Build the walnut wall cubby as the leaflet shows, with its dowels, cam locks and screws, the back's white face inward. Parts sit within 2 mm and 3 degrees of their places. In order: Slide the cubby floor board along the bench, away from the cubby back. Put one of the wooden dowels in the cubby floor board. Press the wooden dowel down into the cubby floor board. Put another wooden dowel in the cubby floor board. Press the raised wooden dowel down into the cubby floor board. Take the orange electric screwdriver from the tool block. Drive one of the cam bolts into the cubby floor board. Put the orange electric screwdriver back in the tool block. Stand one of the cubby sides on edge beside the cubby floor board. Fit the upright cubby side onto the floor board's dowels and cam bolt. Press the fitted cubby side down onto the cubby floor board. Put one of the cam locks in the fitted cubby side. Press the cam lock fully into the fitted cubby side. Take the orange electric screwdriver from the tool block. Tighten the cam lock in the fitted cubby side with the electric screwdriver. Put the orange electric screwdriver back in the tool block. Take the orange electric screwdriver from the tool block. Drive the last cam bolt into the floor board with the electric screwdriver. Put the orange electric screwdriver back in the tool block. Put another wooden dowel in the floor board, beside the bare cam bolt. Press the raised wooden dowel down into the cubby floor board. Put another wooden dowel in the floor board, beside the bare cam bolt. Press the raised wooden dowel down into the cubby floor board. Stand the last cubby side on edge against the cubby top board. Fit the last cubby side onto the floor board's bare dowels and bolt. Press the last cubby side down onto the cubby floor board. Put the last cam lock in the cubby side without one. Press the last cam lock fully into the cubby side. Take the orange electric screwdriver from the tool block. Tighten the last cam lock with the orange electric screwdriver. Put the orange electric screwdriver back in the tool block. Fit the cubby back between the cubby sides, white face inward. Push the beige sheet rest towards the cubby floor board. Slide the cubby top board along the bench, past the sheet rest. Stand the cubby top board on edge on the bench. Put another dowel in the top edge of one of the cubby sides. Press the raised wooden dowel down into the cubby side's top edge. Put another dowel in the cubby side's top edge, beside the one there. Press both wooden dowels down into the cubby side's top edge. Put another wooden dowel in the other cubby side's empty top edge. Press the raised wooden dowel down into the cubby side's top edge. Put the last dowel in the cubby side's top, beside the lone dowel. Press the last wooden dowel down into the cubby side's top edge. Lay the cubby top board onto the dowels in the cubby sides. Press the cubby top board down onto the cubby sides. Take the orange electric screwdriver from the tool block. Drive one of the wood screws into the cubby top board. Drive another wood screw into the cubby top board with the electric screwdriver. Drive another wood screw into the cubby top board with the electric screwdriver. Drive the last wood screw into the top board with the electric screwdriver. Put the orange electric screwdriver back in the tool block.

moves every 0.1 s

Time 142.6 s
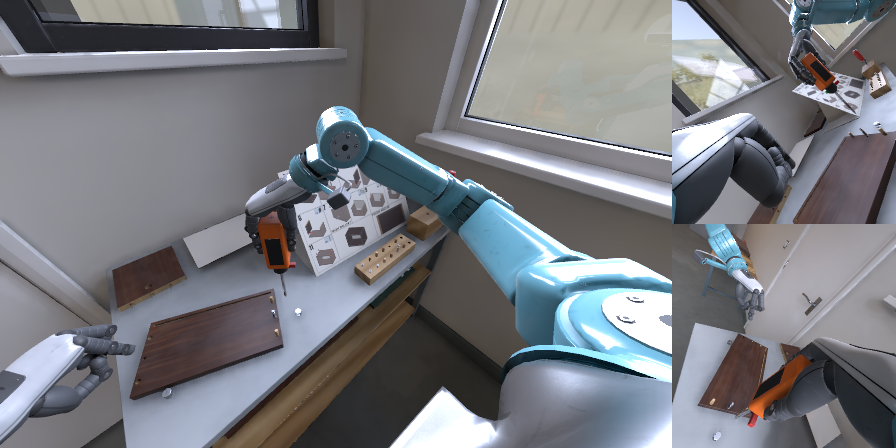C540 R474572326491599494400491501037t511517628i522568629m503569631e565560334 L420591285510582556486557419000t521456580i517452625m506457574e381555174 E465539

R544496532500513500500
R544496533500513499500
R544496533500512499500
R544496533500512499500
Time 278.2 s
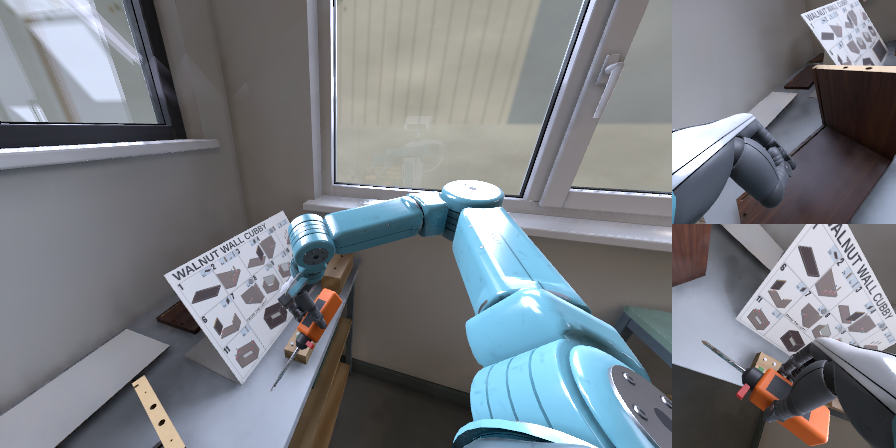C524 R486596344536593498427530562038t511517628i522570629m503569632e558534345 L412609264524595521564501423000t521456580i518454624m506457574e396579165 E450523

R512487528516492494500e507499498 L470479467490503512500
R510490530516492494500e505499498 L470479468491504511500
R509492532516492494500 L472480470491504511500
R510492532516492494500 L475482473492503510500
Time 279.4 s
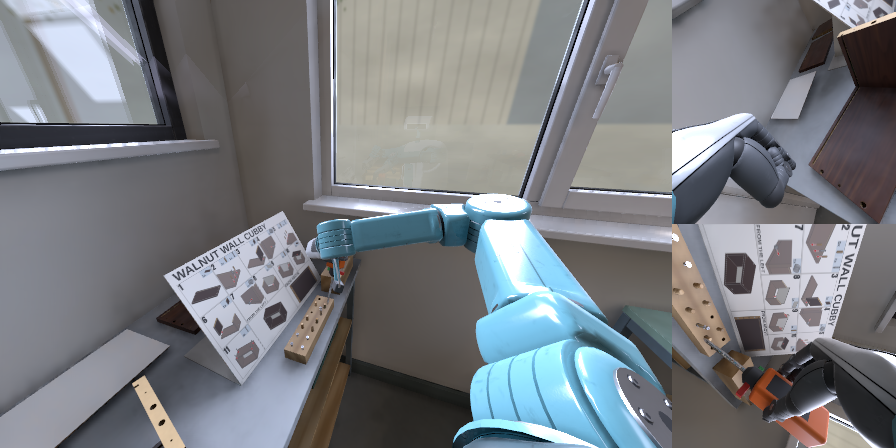C524 R497584387544561566413511548038t512516628i522570629m503569632e569540342 L393596242500600500558500418000t521456580i518454624m506457574e395563152 E450523

R500486546516492494500e502508500 Le500500501
R498485547516492495500
R498485546515493495500
R497487543514493496500
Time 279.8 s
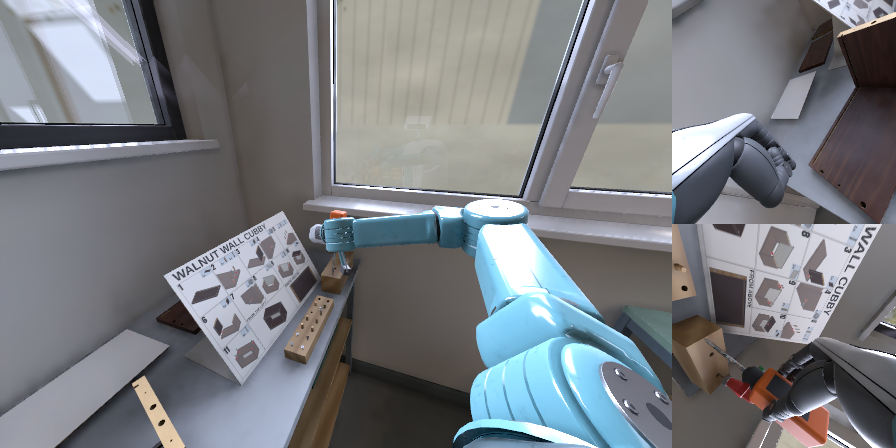C524 R497577410539538584409508540038t512516628i522570629m503568632e569542342 L393596243500600500558500418000t521456580i518454624m506457574e395563152 E450523

R497498532510494497500
R498509519506496498500
R499512508
R500509502
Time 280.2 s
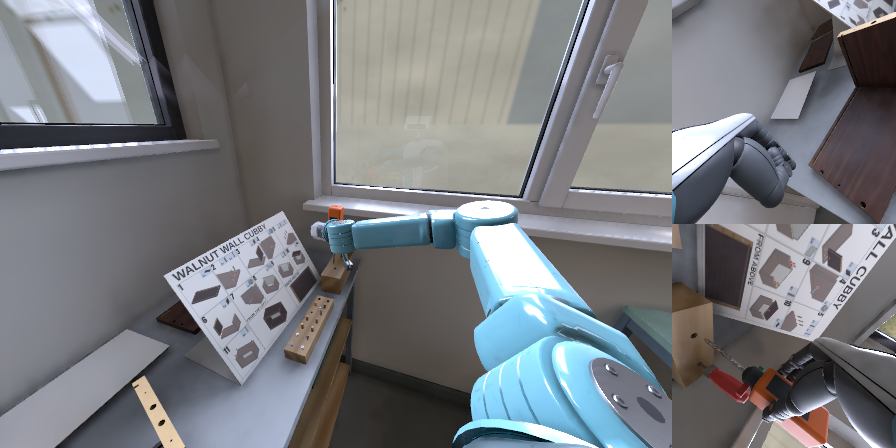C524 R496578420536528589407507535038t512516628i522570629m503568632e567543343 L393596242500600500558500418000t521456580i518454624m506457574e395563152 E450523

hold
hold
hold
hold
R499499500501500500500
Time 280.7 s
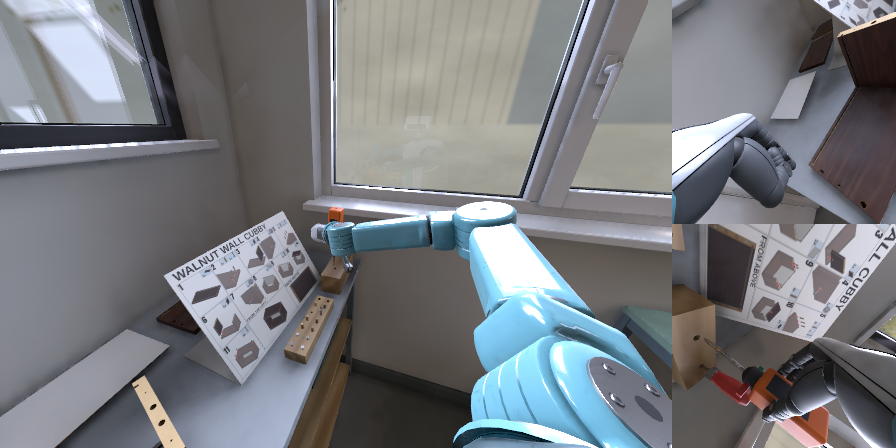C524 R496579420535528589407507535038t513516628i522570629m503568632e567543343 L393596243500600500558500418000t521456580i518454624m506457574e395563152 E450523

hold
R500500499
hold
hold
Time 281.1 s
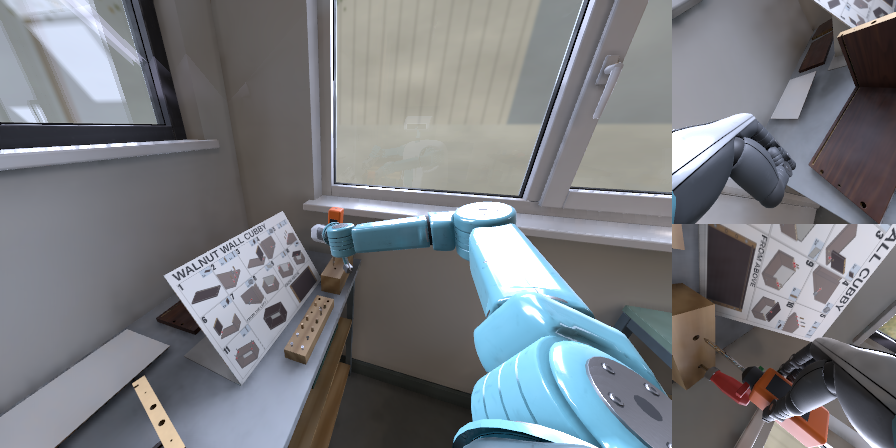C524 R496580419535528589407506535038t512516628i522570629m503568632e567544343 L393596243500600500558500418000t521456580i518454624m506457574e395563152 E450523

R500502501500499499500
R499506502501499497500
R499508502501499497500
R499509502501499497500
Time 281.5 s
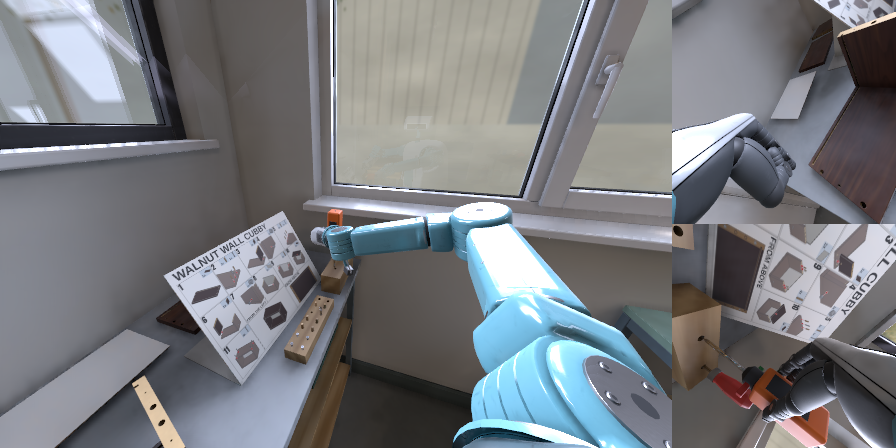C524 R496582420535526590406509534038t512516628i522570629m503568632e566544344 L393596242500600500558500418000t521456580i518454624m506457574e396563152 E450523

R500511501
R500514500
R500520499
R500524499
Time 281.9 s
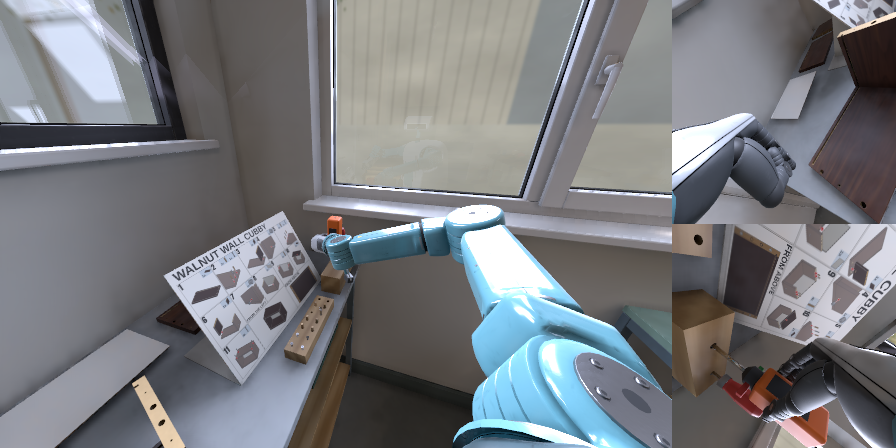C524 R496588421535525590406510534038t512516628i522570629m503568632e564546344 L393596243500600500558500418000t521456580i518454624m506457574e395563152 E450523

R500524500
R500521500
R500516500
R500511500
